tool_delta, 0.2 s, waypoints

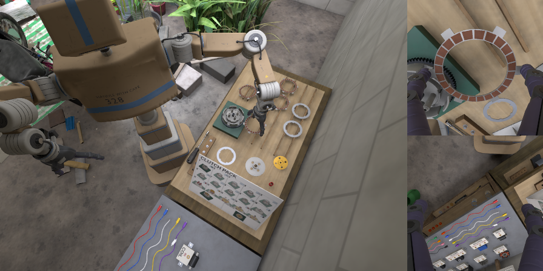R -472 686 180, 0 100 0, 93 0 36, 126, tips 0 -74 146, 0 74 147. L 246 1001 485, 1 100 -1, 40 -1 -92, 123, tips 0 70 146, 0 -70 147. Base. Camera 1961, -4 92 39, 100 4 0

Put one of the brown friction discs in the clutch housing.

R500500500500500500500 L475458483501499495485t500491502i500512503 B500500500
